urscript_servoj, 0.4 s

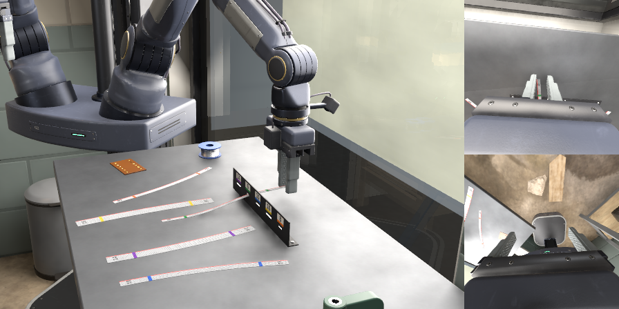R joints -58 43 -27 68 2 84 35, 439 75 1105, 0 0 -100, 0 -100 0, 110. L joints 44 34 -25 74 6 56 70, 306 660 879, 0 0 -100, 70 71 0, 21. Torso joints 511. Camera 1235 972 1294, -85 -39 -34, -42 91 0
servoj([-1.0041, 0.7460, -0.4662, 1.1916, 0.0267, 1.4695, 0.6112]) # right
rq_move(0) # right
servoj([0.7678, 0.6000, -0.4396, 1.2920, 0.1041, 0.9768, 1.2156]) # left
rq_move(205) # left
set_torso([0.511])

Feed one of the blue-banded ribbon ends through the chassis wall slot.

servoj([0.7462, 0.5684, -0.4480, 1.2520, 0.0884, 1.0512, 1.2211]) # left
